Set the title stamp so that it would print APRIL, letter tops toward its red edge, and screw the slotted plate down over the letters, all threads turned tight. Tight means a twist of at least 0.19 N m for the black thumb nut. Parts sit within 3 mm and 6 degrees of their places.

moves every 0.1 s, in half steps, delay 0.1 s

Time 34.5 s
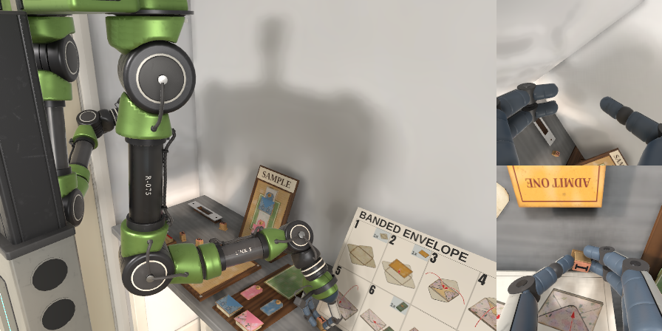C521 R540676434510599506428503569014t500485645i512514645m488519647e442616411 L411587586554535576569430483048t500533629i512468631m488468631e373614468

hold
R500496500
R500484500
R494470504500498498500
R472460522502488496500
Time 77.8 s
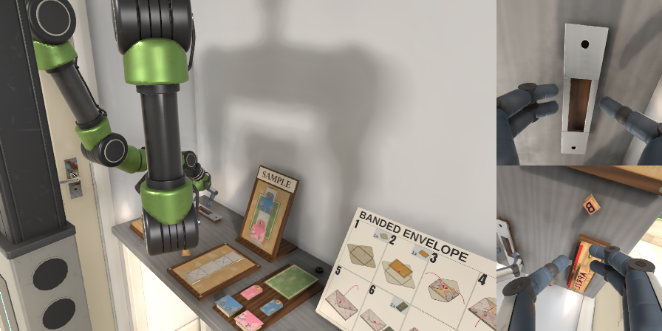C521 R435655523494594534451527417025t500478646i512521646m488520647e456593408 L449678590500600500576500565046t500532629i512469631m488469631e389588514

Lt500488500i500512500m500512500
Lt500488500i500512500m500512500
Lt500499500i500501500m500501500
L500498498t500497498i500503499m500503499
Lt500494497i500504498m500504498
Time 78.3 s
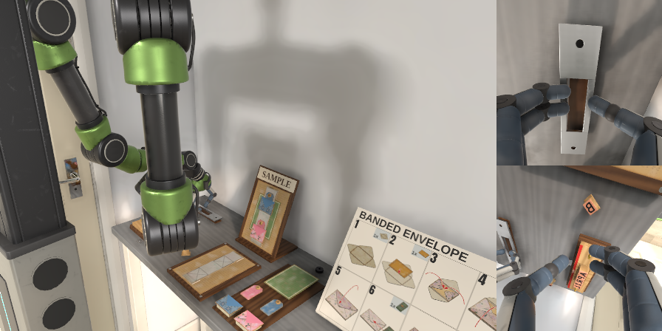C521 R435655523494594534451527417025t500478646i512521646m488520647e456593408 L449678590500600500576500565021t500519630i512481631m488481631e389588514

Li500505498m500505498
Lt500499502i500502501m500502501
Lt500502502i500500501m500500501
Lt500499500i500501500m500501500
Lt500500501i500500501m500500501
Lt500498499i500502499m500502499
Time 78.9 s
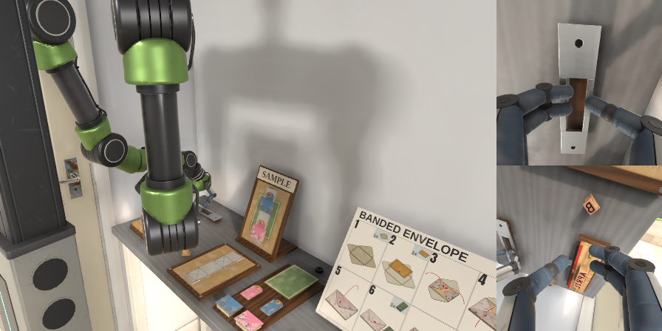C521 R435655523494594534451527417025t500478646i512521646m488520647e456593408 L449678590500600500576500565012t500514629i512485630m488485630e389588514

Lt500496498i500503499m500503499
Lt500495497i500504498m500504498
Lt500496498m500503499
Lt500503502i500499501m500499501
Lt500504503
hold
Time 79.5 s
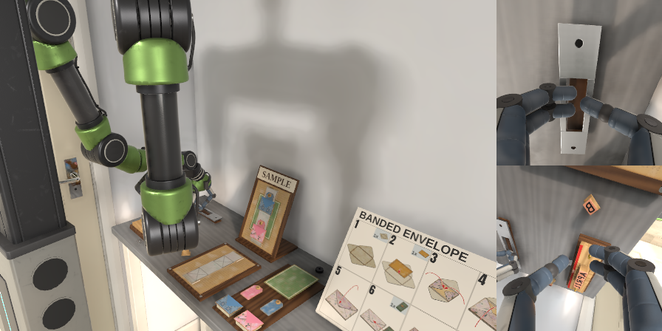C521 R435655523494594534451527417025t500478646i512521646m488520647e456593408 L449678590500600500576500565006t500512627i512488629m488488629e389588514

hold
Lt500511501i500491501m500491501
Lt500518501i500483501m500483501
Lt500522500i500484500m500484500
Lt500514500
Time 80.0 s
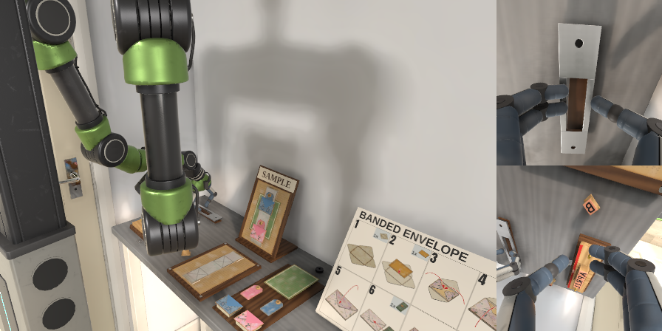C521 R435655522494594534451527417025t500478646i512521646m488520647e456593408 L449678590500600500576500565038t500529630i512474631m488474631e389588514

Lt500504500i500495500m500494500
Lt500498500m500498500
L500492498m500499500
L500484498t500499500i500499500
L500468498m500499500
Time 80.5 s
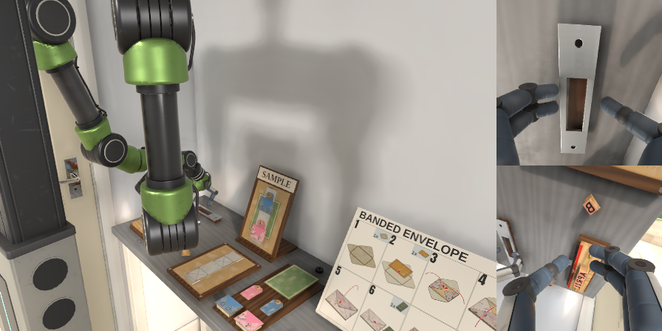C521 R435655523494594534451527417025t500478646i512521646m488520647e456593408 L449677590500600500576500565046t500533630i512469631m488469631e389589514

L500450498i500499500
L500452498
L500478498
L500502498
hold
